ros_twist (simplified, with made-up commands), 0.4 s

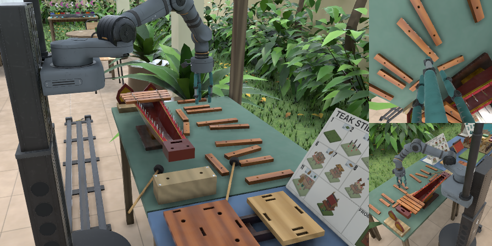R 612 188 125, 3 0 -100, -3 -100 0, 56. Base. Camera 82 -1215 614, 28 88 -38, 95 -30 0

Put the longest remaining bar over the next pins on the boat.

twist: {linear: {x: 0.149, y: -0.064, z: -0.110}, angular: {x: 0.00, y: -0.02, z: 0.00}}
gripper: {position: 0.056}
cmd_vel: {linear: {x: 0.000, y: 0.000}, angular: {z: 0.000}}
